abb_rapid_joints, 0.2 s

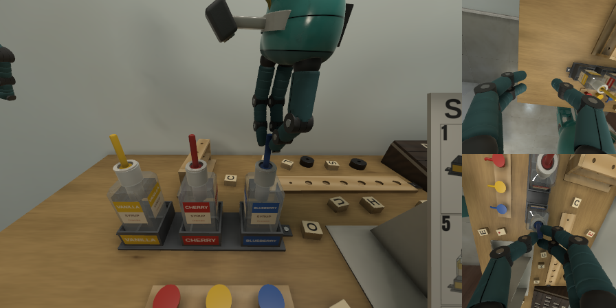R joints 113 50 -94 118 97 -69 78, 388 -58 204, 7 3 -100, 98 18 8, 0, tips 0 -8 145, 12 10 147, -12 4 145. L joints 98 90 -82 104 -76 86 -50, 440 367 259, 0 0 -100, 8 -100 0, 40, tips 0 29 145, 12 -28 147, -12 -28 146. Torso joints 472. Base. Head 0 30. Camera 198 0 288, 87 0 -50, 0 -100 0
T_ROB_R: MoveAbsJ [113.2,50.4,-93.5,117.5,97.3,-69.4,78.2], vmax, fine, tool0;
T_ROB_R: g_MoveTo 0.0;
T_ROB_R: Set_thumb [0.0,-8.5,145.3];
T_ROB_R: Set_index [11.5,9.8,147.1];
T_ROB_R: Set_middle [-11.5,3.6,145.3];
T_ROB_L: MoveAbsJ [98.3,89.8,-82.4,104.4,-75.5,85.6,-50.3], vmax, fine, tool0;
T_ROB_L: g_MoveTo 40.0;
T_ROB_L: Set_thumb [0.0,29.1,145.4];
T_ROB_L: Set_index [11.5,-28.0,146.7];
T_ROB_L: Set_middle [-11.5,-28.1,146.5];
Set_torso [471.5];
Set_base [0.0,0.0,0.0];
Set_head [0.0,29.8];

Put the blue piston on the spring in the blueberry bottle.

T_ROB_R: g_MoveTo 0.4;
T_ROB_R: Set_thumb [0.0,-9.5,144.8];
T_ROB_R: Set_index [11.5,9.9,147.1];
T_ROB_R: Set_middle [-11.5,4.4,145.1];
T_ROB_L: g_MoveTo 40.4;
T_ROB_L: Set_thumb [0.0,29.2,145.3];
T_ROB_L: Set_index [11.5,-28.3,146.8];
T_ROB_L: Set_middle [-11.5,-28.7,146.4];
Set_head [-0.1,29.8];
